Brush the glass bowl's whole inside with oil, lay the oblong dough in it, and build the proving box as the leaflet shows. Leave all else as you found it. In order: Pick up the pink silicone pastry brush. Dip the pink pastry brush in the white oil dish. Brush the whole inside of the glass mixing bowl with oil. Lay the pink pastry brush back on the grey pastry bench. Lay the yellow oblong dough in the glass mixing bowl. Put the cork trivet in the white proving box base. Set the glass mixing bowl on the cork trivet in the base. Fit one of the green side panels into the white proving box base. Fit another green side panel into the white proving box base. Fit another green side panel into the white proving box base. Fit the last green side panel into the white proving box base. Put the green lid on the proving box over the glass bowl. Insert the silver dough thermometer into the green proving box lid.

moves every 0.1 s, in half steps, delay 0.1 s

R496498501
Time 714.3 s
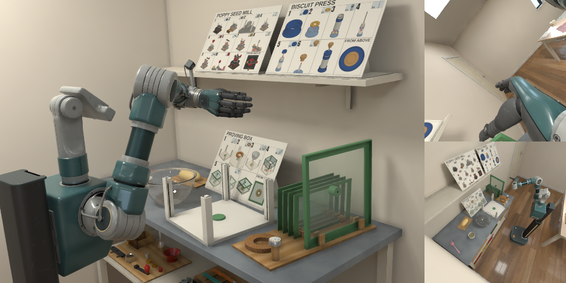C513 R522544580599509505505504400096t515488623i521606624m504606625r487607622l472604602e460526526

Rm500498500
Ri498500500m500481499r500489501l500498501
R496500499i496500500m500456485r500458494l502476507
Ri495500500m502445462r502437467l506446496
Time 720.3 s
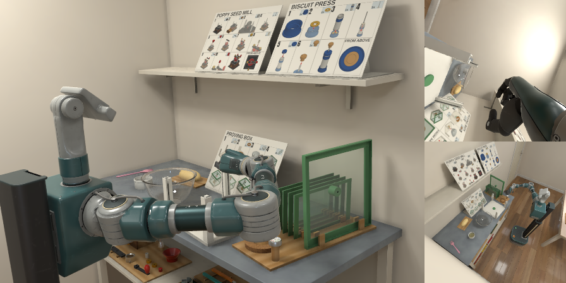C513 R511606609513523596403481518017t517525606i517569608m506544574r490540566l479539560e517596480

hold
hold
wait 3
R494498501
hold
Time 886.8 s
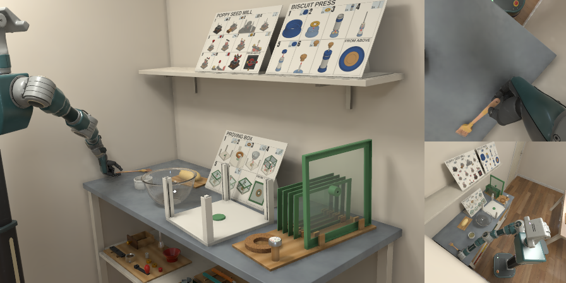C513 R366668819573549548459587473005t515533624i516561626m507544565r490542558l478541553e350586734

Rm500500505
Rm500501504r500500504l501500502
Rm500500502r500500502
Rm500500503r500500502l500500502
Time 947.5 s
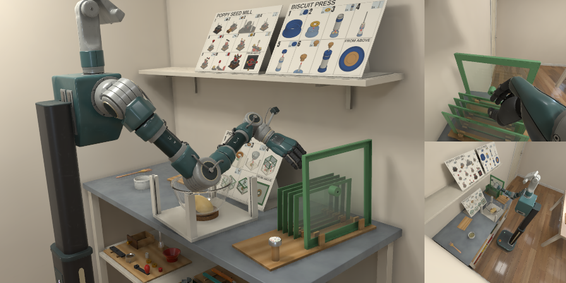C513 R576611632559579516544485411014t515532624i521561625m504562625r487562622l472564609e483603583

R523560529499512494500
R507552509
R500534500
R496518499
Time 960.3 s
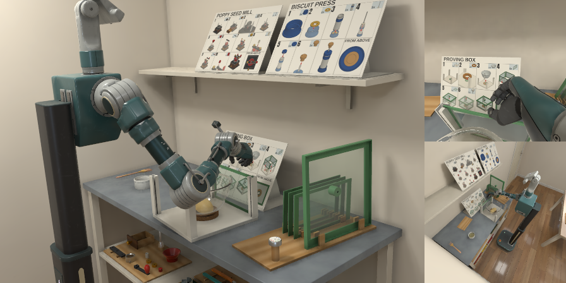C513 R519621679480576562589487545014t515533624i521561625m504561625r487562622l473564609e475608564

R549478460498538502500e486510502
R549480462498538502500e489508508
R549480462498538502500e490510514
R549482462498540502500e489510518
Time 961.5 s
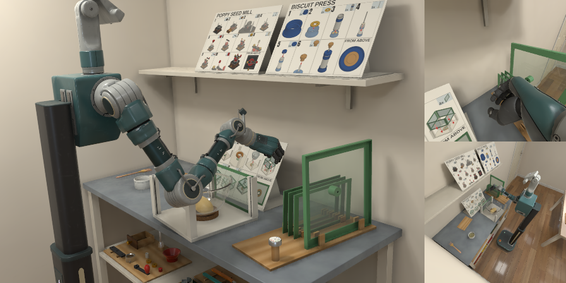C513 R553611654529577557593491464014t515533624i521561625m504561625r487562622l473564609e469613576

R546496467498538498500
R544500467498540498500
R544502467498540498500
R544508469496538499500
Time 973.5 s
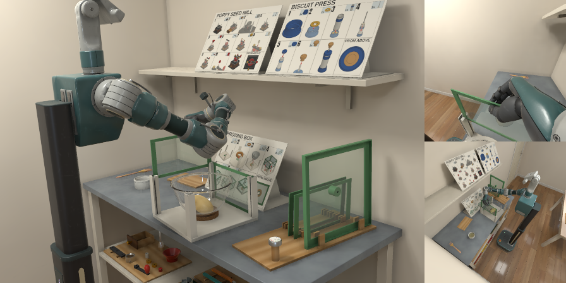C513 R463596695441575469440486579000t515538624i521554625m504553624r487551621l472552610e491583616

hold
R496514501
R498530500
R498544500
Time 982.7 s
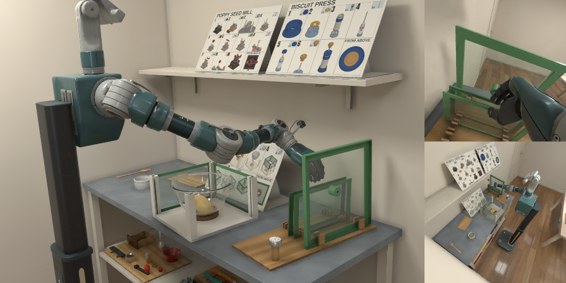C513 R588625626539592499543481412014t515533624i521562626m503562625r487562621l473563609e502580587

R494526499496500499500
R494528499
R496524501
R496522499
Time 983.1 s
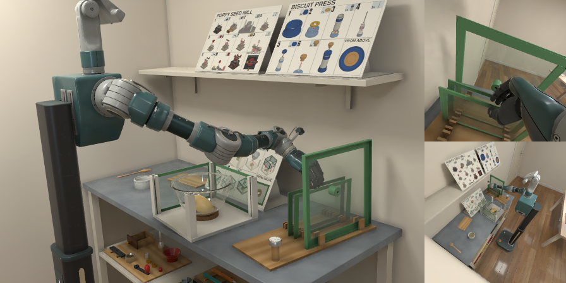C513 R587631626540592497543478413014t515533624i521562626m503562625r487562621l473563609e501581588

R496518501
R496510501
Rm501500500
hold
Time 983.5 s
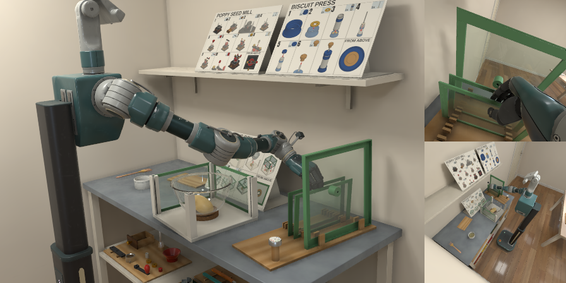C513 R587635626540592497543478413014t515533624i521562626m504561625r487562621l473564609e500582590

Rm501501501
Rm500501501
hold
R498496498
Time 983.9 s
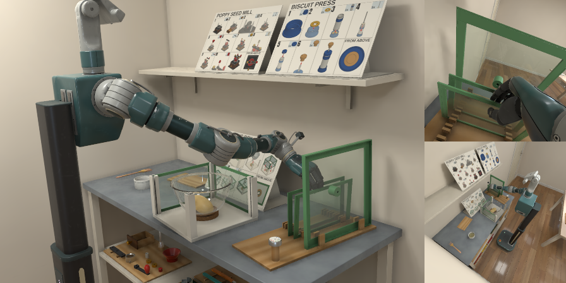C513 R587635626540592497543478412014t515532624i521562626m505561625r487562621l473564609e500583590

hold
hold
hold
Rt500505500i500493499m500495500r500495500l500494500
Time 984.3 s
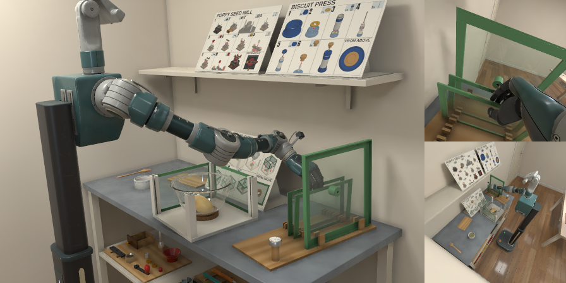C513 R587634626540592497543478412014t515532624i521562626m504561625r487562621l473564609e500582590

hold
Rt500505500i500494500m500494500r500495500l500494500
Rt500505500i500495500m500494500r500495500l500494500
Rt499500500i500495500m500495500r500495500l500499500
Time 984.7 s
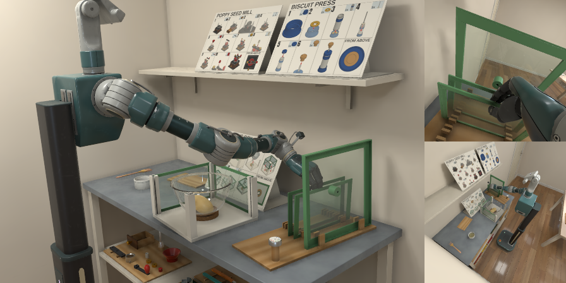C513 R587634626540592497543478412003t515537625i521555626m504555626r487556621l472557610e500582590

Rt500504498i500499499m500500499r500494500l501498499
Rt501510496i500498498m500500498l501498499
Rr501499499l500499500
Rt501511497i500498499m500498499r501497499
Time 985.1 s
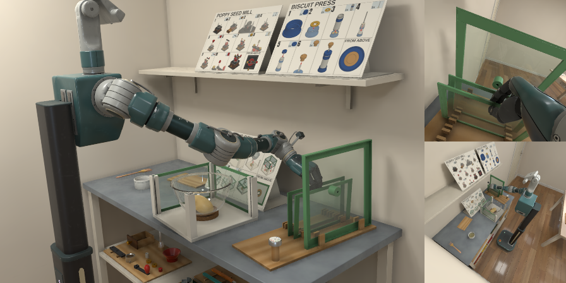C513 R587634626540592497544478413001t515537624i521553625m504553625r486553623l472556609e500582590

R496498499500500498500t501510497
Rr501497499l500498499
Rt501509497i500497499r501496498
hold
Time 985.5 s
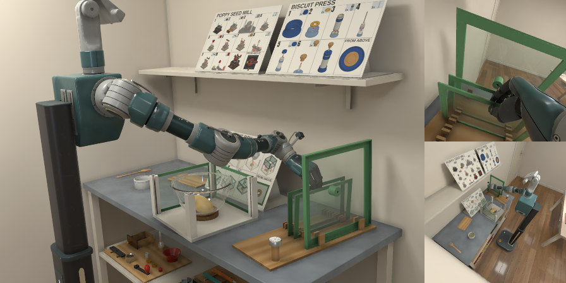C513 R587634626540592497544478413001t515537624i521553625m504553625r487553623l472556609e500583589

R496490501r500497499
R496478501
R496466499502496500500l501499500
R496462499504490499500
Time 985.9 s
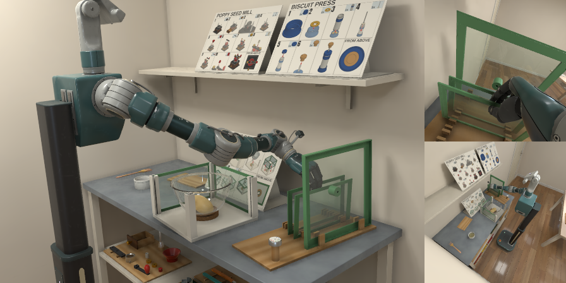C513 R587632626540592497544478413001t515537624i521553625m504553625r487553622l472556609e500582589

R493460497506482499500
R492454499506472499500r501497498l500499500
R484448504506466499500t500508498r500498499
R470448515504462499500e506484434
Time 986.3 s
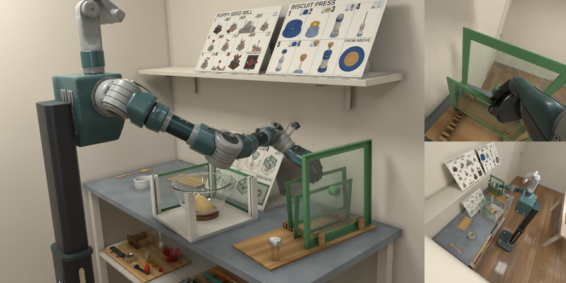C513 R587624626540591507557481420000t516538624i521554625m504553625r488550621l473554609e501582579

R461450522500460500500
R457450525498460500500
R457448525500460500500
R457448525500460502500
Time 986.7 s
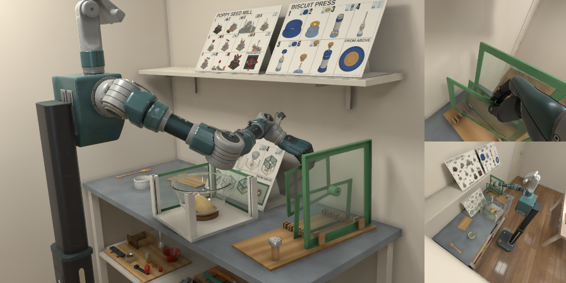C513 R579614631536591518577481439000t516538624i521554625m504553625r487550621l473554609e502578566

R457448525500460502500
R457450527500460500500
R457450527500460500500
R459450526498460500500e503470467
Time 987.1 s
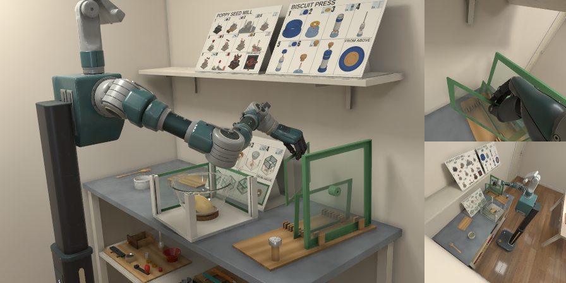C513 R571604637529592527591482463000t516538624i521554625m504553625r487550621l473554609e502575557

R459448524500460500500
R457448525500460502500
R457450527500460502500
R457450527500458502500
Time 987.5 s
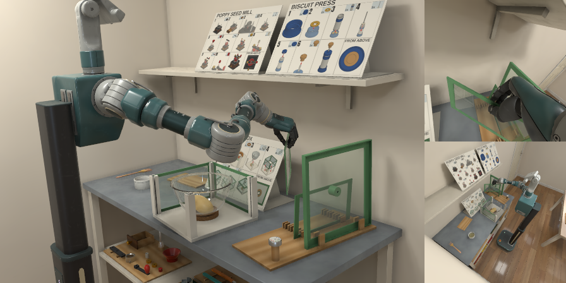C513 R562594642519592534598483491000t516538624i521554625m504553625r487550621l473554609e502569551

R459452524500460500500
R459456522500460500500
R460460518500460500500
R460464514500460502500
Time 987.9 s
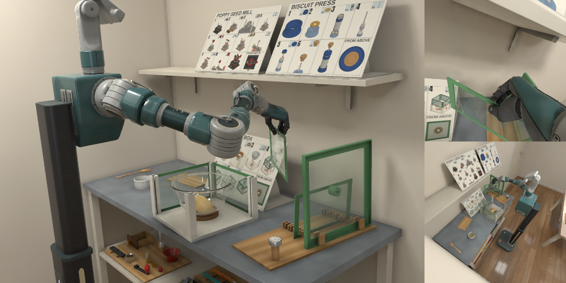C513 R554585647508592537597483519000t516538624i521554625m504553625r487550621l473554609e503565547

R461470512500460502500
R461474510500460502500
R463480508500460502500
R462484504500460502500
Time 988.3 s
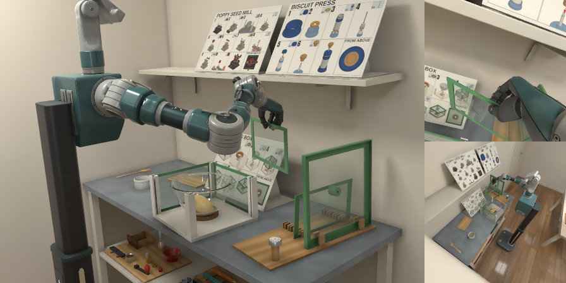C513 R546579650496592538587485546000t516538624i521554625m504553625r487550621l473554609e502561544

R462490502500460502500
R463492497500460502500
R465496495500460502500
R465496495500460502500t499508498m500499500r501498499
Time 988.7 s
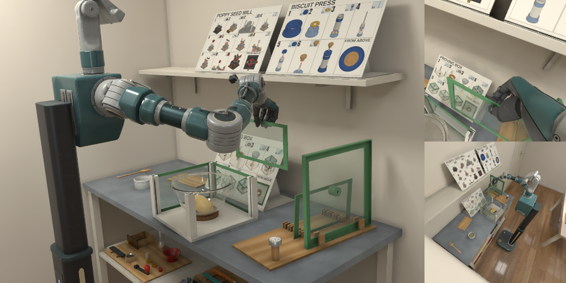C513 R539577650484592535571486569000t516538624i521554625m504553625r487550621l473554609e502559542

R463500494500460502500
R463500494502460502500e500496498
R464502491502460500500
R466502489502460500500
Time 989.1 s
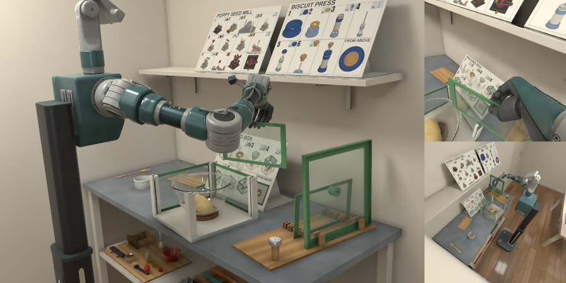C513 R532578648474592530548486586000t516538625i521554625m504553625r488550621l473554609e501559540

R464506487500460500500
R464506487500460500500
R464508487500460500500t499508497r500499500
R465508485502460500500
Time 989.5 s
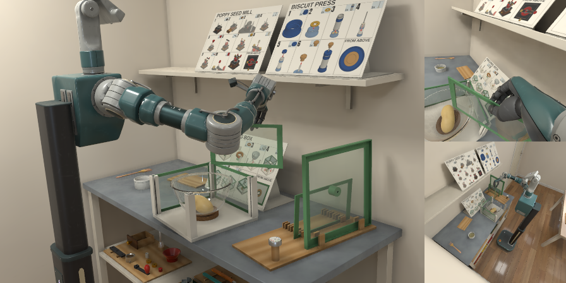C513 R525579645466592522522485596000t516538625i521554625m504553625r488550621l473554609e501560541

R465508485502460502500
R465508485502460502500
R465510485500460500500
R465510485500460500500
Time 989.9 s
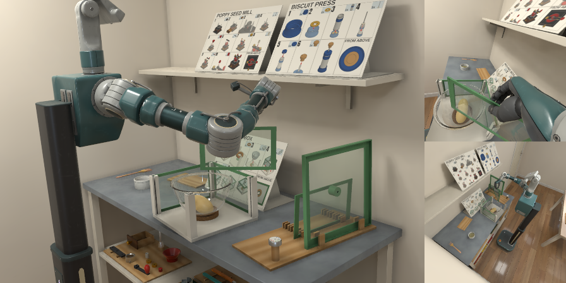C513 R518581642461591513494484598000t516538624i521554625m504553625r487550622l473554609e502563544

R463508485502460500500
R463508485502460500500
R463508483500460500500
R463508485500460500500
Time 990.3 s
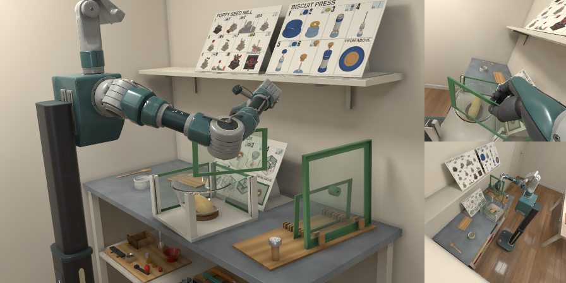C513 R511584638459591502466483592000t516538624i521554625m504553625r488550622l473554609e503565548

R466508487502462500500
R470508488502466500500
R474508490500474500500
R481508493500484500500
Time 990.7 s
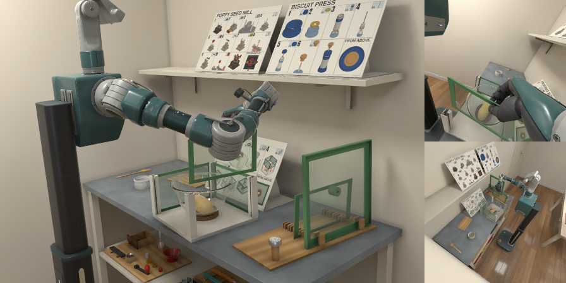C513 R505586635460591492444482581000t516538624i521554625m504553625r487550622l473554609e503568552

R487506496500492500500
R494502499500496500500
hold
hold
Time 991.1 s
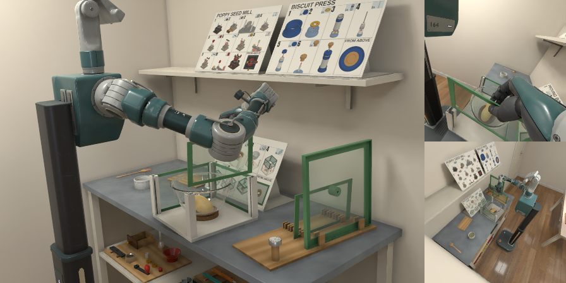C513 R503587634460591490439482577000t516538624i521554625m504553625r487550622l473554609e503569554

hold
hold
hold
R496500501
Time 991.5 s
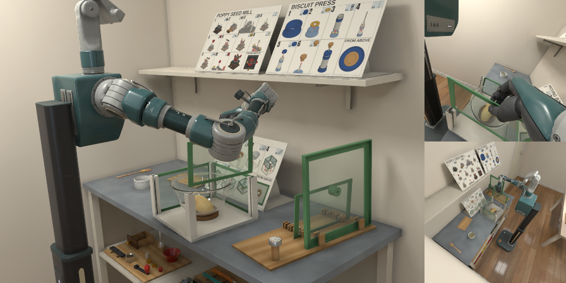C513 R504587634460591490439482577000t516538624i521554625m504553625r487550622l473554609e503569554

hold
hold
hold
R496504499e501494496
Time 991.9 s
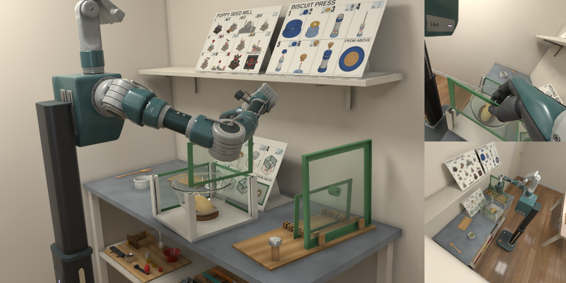C513 R503587634460591490439482577000t516538624i521554625m504553625r487550622l473554609e503569554

R493510497500498498500
R495512495502498498500
R495510495502498498500
hold
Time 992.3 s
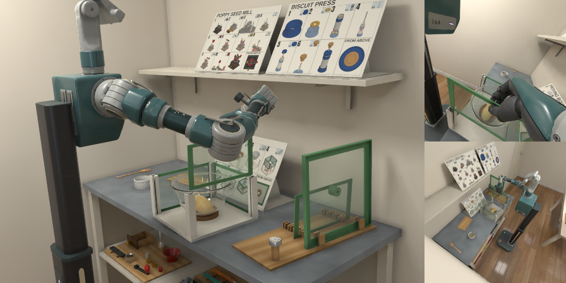C513 R503589633461592490438482576000t516538624i521554625m504553625r487550622l473554609e503568553

hold
R496500501
hold
hold
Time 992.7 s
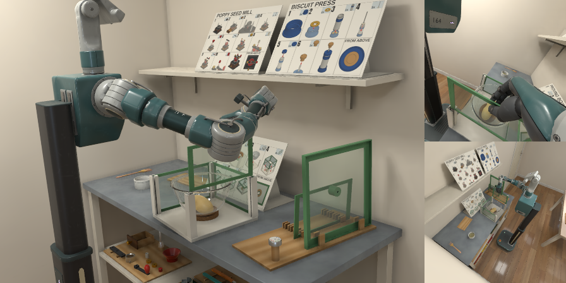C513 R503590633461592490438482576000t516538624i521554625m504553625r487550622l473554609e503568552

hold
R496504501m500498499r501498499
R498510500
R496514501500500498500
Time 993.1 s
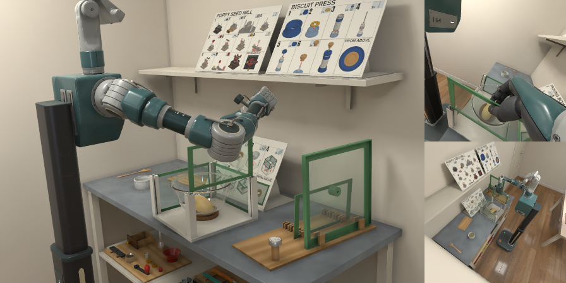C513 R503591633461592490438482576000t516538624i521554625m504553625r488550621l473554609e503569552

R496514501
R496516501
R496516501498500498500
R494516501
